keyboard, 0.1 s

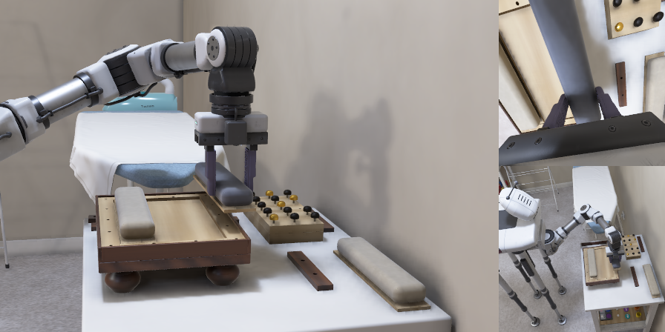R -26 251 1037, 0 100 0, 97 0 24, 51. Base. Camera 384, 0 20 98, 100 -2 0

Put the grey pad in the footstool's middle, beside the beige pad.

> a17 f2 s9 x10
